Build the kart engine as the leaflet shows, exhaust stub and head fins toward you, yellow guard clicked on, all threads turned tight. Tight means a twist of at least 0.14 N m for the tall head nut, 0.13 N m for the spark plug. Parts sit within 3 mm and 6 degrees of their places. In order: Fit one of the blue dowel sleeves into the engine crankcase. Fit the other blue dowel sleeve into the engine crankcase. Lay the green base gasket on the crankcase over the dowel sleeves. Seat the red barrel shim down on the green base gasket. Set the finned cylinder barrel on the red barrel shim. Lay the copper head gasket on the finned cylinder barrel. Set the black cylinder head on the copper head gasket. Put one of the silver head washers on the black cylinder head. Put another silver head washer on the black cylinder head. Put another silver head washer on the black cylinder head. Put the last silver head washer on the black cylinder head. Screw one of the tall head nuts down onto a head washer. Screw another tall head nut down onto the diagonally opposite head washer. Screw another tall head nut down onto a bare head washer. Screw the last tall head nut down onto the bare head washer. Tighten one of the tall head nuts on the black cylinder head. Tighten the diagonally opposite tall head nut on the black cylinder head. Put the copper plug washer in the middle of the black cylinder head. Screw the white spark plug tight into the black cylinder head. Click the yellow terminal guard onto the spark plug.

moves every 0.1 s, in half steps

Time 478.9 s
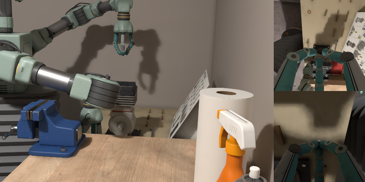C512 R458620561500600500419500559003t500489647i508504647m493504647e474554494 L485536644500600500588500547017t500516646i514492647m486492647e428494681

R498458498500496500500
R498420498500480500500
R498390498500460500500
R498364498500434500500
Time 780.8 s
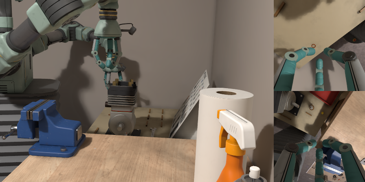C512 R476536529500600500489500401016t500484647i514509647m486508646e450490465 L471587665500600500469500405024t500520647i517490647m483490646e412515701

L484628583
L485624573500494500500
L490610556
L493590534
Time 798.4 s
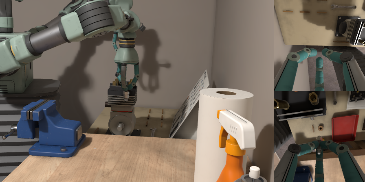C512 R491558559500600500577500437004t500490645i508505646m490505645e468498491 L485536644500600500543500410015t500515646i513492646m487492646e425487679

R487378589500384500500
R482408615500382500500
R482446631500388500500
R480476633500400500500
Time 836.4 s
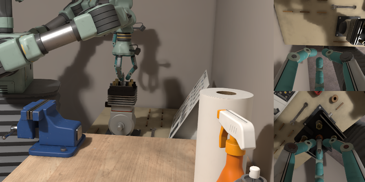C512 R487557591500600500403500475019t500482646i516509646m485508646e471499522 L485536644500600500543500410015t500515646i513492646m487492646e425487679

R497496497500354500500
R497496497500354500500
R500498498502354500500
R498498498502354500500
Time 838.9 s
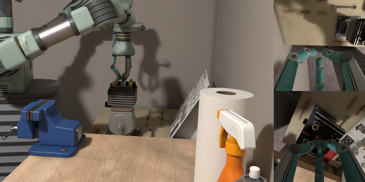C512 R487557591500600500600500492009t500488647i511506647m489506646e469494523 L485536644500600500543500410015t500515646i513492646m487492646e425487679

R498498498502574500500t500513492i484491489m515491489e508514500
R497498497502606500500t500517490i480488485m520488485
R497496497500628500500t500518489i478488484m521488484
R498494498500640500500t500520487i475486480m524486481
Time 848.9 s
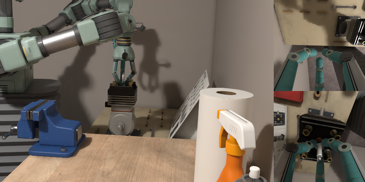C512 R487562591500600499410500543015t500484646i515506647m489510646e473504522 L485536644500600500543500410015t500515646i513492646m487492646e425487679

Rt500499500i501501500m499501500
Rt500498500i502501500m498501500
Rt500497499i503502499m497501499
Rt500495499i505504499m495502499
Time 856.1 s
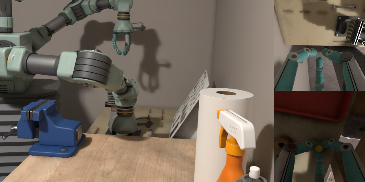C512 R492619530501600495457496410013t500485645i513507644m488507645e468532473 L485536644500600500543500410015t500515646i513492646m487492646e425487679

Rt500507497i491495496m509495495
Rt500517489i477487484m523487483
Rt500527482i467481473m532481473
Rt500525484i469482475m530482475
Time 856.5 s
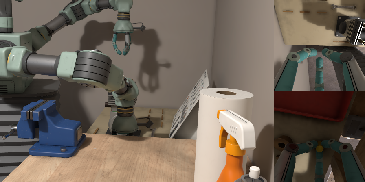C512 R492619530501600495457496410010t500487644i512507644m489506644e468532473 L485536644500600500543500410015t500515646i513492646m487492646e425487679

Rt500524485m530483476
Ri470483476
hold
hold
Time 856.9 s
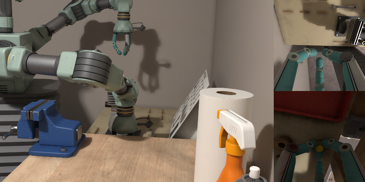C512 R492619530501600495457496410010t500487644i512507644m489506644e468532473 L485536644500600500543500410015t500515646i513492646m487492646e425487679

R498478500
R498456502
R497424513
R496402528
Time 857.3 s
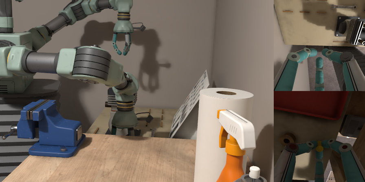C512 R492612531502600495457496410010t500487644i512507644m489506644e468529473 L485536644500600501543500410015t500515646i513492646m487492646e425487679

R495384550502498500500
R492374567
R493370579502496502500
R491368582502496502500
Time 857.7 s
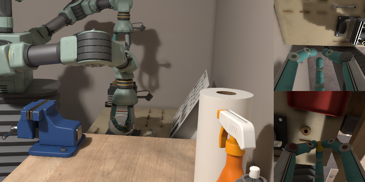C512 R491594541502600496458497409010t500487644i512507644m489506644e469519478 L485536644500600501543500410015t500515646i513492646m487492646e425487679

R492368584502496502500
R490368584502496502500
R492368584502496502500
R490368584504496501500
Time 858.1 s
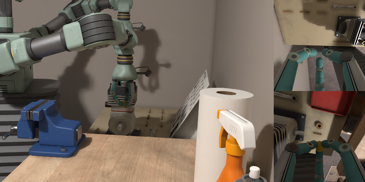C512 R490573554501600497460498408010t500487644i512507644m489506644e470507488 L485536644500600500543500410015t500515646i513492646m487492646e425487679

R491372588504496501500
R490376592504496501500
R490386603502496502500
R490396611502496502500
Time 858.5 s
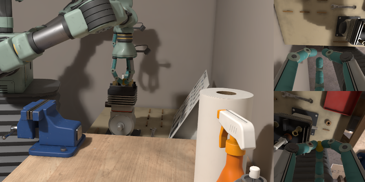C512 R489555569500600499462499408010t500487644i512507644m489506644e469496500 L485536644500600501543500410015t500515646i513492646m487492646e425487679

R489420617502496502500
R490444615502496500500
R491468598502496500500
R492486575
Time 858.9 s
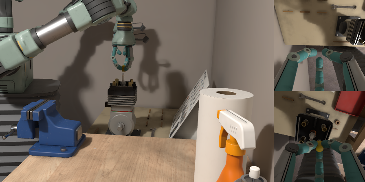C512 R488546587500600499464499407010t500487644i512507644m489506644e467490518 L485536644500600500543500410015t500515646i513492646m487492646e425487679

R493494544
R496498521
hold
hold
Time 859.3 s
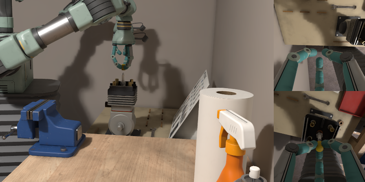C512 R487546591500600500464500407010t500487644i512507644m489506644e467490524 L485536644500600500543500410015t500515646i513492646m487492646e425487679

hold
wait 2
R497498497
R497498495m529482476
hold
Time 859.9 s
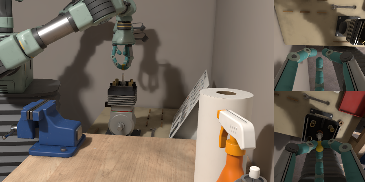C512 R487546591500600500464500407010t500487644i512507644m489506644e467490524 L485536644500600500543500410015t500515646i513492646m487492646e425487679

hold
R497498497
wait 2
R498508498
R498518498
R498524498
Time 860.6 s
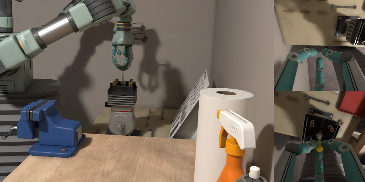C512 R487547591500600500464500407010t500487644i512507644m489506644e467490524 L485536644500600500543500410015t500515646i513492646m487492646e425487679

R500524498
R499524496
R497522497
R497520497
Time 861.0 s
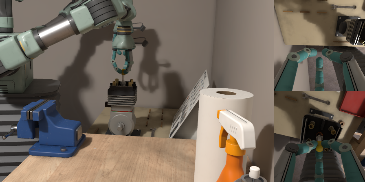C512 R487551591500600500464500407010t500487644i512507644m489506644e469493523 L485536644500600500543500410015t500515646i513492646m487492646e425487679

R498518498
R498518498
R498518498
R497518497
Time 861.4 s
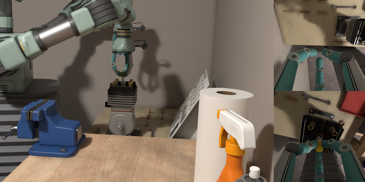C512 R487553591500600500464500407010t500487644i512507644m489506644e469494523 L485536644500600500543500410015t500515646i513492646m487492646e425487679

R499522496
R500526498
R500530498m530483476
R500530498
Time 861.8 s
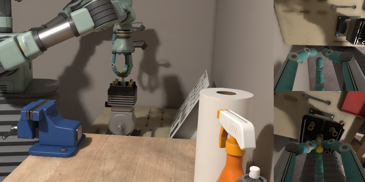C512 R487554591501600500464501407010t500487644i511507644m489506644e470495523 L485536644500600500543500410015t500515646i513492646m487492646e425487679

hold
hold
R500520498
R500514498
R500506498
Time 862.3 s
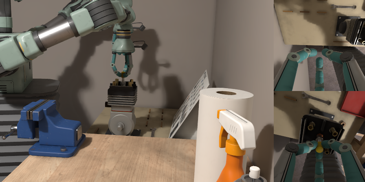C512 R487554591501600500464501407010t500487644i511507644m489506644e470495523 L485536644500600500543500410015t500515646i513492646m487492646e425487679

R500500498
R500494498
R498488498
hold
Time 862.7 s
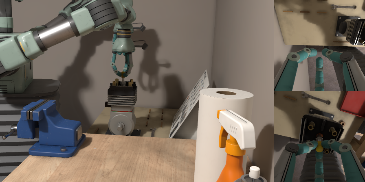C512 R487553591500600500464500407010t500487644i511507644m488506644e469494523 L485536644500600500543500410015t500515646i513492646m487492646e425487679

R497490497m531483475
hold
hold
Rt500513493i483490489m517490489
Rt500501500i499500500m501500500
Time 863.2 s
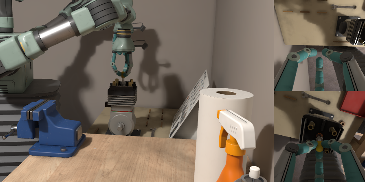C512 R487553591500600500464500407011t500487645i512507645m488506645e469494523 L485536644500600500543500410015t500515646i513492646m487492646e425487679

Rt500499500i501501500m499501500
Rt500498500i502501500m498501500
Rt500497499i502501499m498501499
Ri502501499m498501499
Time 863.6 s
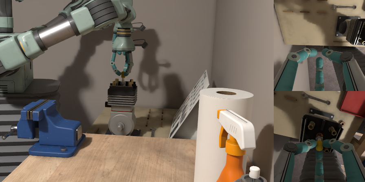C512 R487552591500600500464500407017t500483645i514509645m485508645e469494523 L485536644500600500543500410015t500515646i513492646m487492646e425487679

R498498498
Rt500497501i503501501m497502501
Rt500496502i504502502m496502502
Rt500496502m497502502
Rt500497501i503501501m498502501
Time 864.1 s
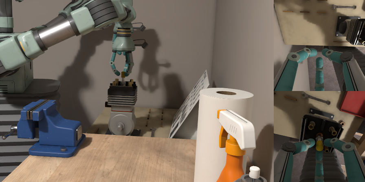C512 R487552591500600500464500407027t500479646i518511646m481510646e469494523 L485536644500600500543500410015t500515646i513492646m487492646e425487679

hold
Rm499501500
hold
R497494497
R497478497
R497456495
R495434477
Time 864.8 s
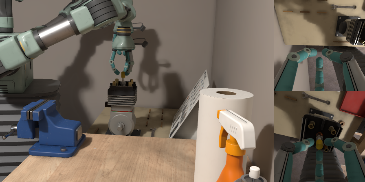C512 R487550591500600500464500407029t500477646i520511646m480511647e468492523 L485536644500600500543500410015t500515646i513492646m487492646e425487679

R490422455
R484434419
R478456390
R474476371
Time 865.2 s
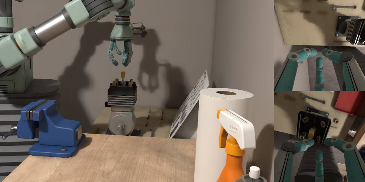C512 R486540582500600500464500407029t500477646i520511646m480511647e465486514 L485536644500600500543500410015t500515646i513492646m487492646e425487679

R472486363
R472488363
R472488365
R470488365
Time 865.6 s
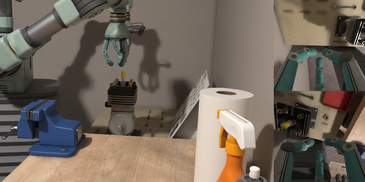C512 R482538561500600500464500407029t500477646i520511646m480511647e462485493 L485536644500600500543500410015t500515646i513492646m487492646e425487679

R470488365
R473490367
R474490373
R476492393
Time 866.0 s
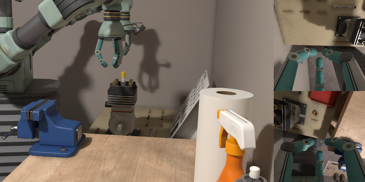C512 R478537540500600500464500407029t500477646i520511646m480511647e454486474 L485536644500600500543500410015t500515646i513492646m487492646e425487679

R482492416
R486494448
hold
hold
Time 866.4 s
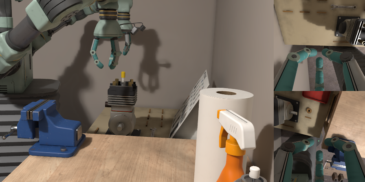C512 R476536529500600500464500407029t500477646i520511646m480511647e449488465 L485536644500600501543500410015t500515646i513492646m487492646e425487679

R498498498
hold
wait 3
R498496502
hold
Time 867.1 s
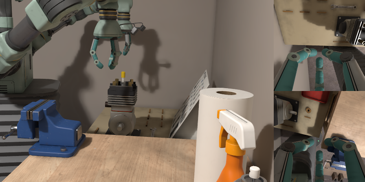C512 R476536529500600500464500407029t500477646i520511646m480511647e449488465 L485536644500600501543500410015t500515646i513492646m487492646e425487679

hold
R496498501
hold
hold
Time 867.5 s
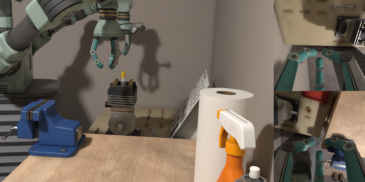C512 R476536529500600500464500407029t500477646i520511646m480511647e449487465 L485536644500600500543500410015t500515646i513492646m487492646e425487679

hold
hold
hold
hold
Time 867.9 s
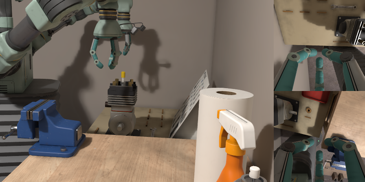C512 R476536529500600500464500407029t500477646i520511646m480511647e449488465 L485536644500600500543500410015t500515646i513492646m487492646e425487679

hold
hold
hold
hold
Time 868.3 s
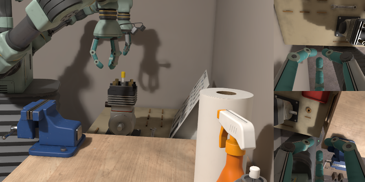C512 R476536529500600500464500407029t500477646i520511646m480511647e449488465 L485536644500600500543500410015t500515646i513492646m487492646e425487679

done
